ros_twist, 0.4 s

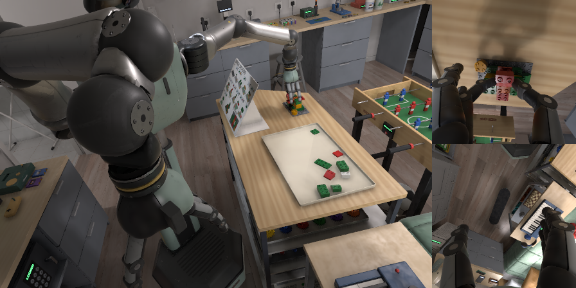R 631 -262 1284, 0 0 -100, 0 100 0, 126, tips 0 -75 145, 23 74 147, 0 74 147, -23 74 147. L 108 797 898, 1 -1 -100, -83 56 -1, 25, tips 0 23 144, 23 -77 145, 0 -20 145, -23 -78 145. Base. Camera 870 -324 1631, -65 47 -60, 68 71 -17

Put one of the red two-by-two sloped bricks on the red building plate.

right_twist: {linear: {x: 0.000, y: 0.000, z: 0.000}, angular: {x: 0.00, y: 0.00, z: 0.00}}
right_gripper: {position: 0.126}
right_thumb: {thumb_x: 0.000, thumb_y: 0.000, thumb_z: 0.000}
right_index: {index_x: 0.000, index_y: 0.000, index_z: 0.000}
right_middle: {middle_x: 0.000, middle_y: 0.000, middle_z: 0.000}
right_ring: {ring_x: 0.000, ring_y: 0.000, ring_z: 0.000}
left_twist: {linear: {x: 0.001, y: 0.003, z: -0.040}, angular: {x: 0.00, y: -0.02, z: 0.00}}
left_gripper: {position: 0.010}
left_thumb: {thumb_x: 0.000, thumb_y: 0.000, thumb_z: 0.000}
left_index: {index_x: 0.000, index_y: 0.000, index_z: 0.000}
left_middle: {middle_x: 0.000, middle_y: 0.000, middle_z: 0.000}
left_ring: {ring_x: 0.000, ring_y: 0.000, ring_z: 0.000}
cmd_vel: {linear: {x: 0.000, y: 0.000}, angular: {z: 0.000}}
